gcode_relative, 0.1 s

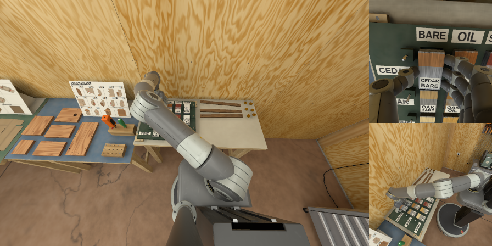R 639 370 62, 0 0 -100, -2 -100 0, 45, tips 0 -35 176, 30 34 178, 0 34 178, -30 34 178. Base. Camera 7 158 879, 50 1 -87, 1 -100 0

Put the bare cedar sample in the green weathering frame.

G91 G1 X0.0 Y-0.3 Z-2.3 A0.0 B0.0 C0.0 S30.2
